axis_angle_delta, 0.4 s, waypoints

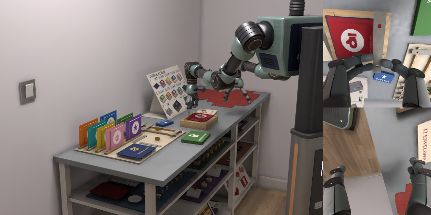R 611 -127 117, 1 -11 -99, 92 40 -3, 126, tips 0 -82 142, 12 80 144, -12 80 143. L 615 189 107, 1 -1 -100, -57 82 -1, 14, tips 0 16 130, 12 -15 131, -12 -15 130. Base. Camera -1345 1388 741, 86 -44 -26, -46 -89 0

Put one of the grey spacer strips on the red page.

right position: 0.0 0.0 0.0; thumb: 0.0 0.0 0.0; index: 0.0 0.0 0.0; middle: 0.0 0.0 0.0
left position: 0.2 0.4 -1.9; rotation: 0.78 -0.62 0.00 0.1; gripper: 0.0; thumb: 0.0 -0.3 -0.2; index: 0.0 0.2 -0.1; middle: 0.0 0.3 -0.1
base: 0.0 0.0 0.0
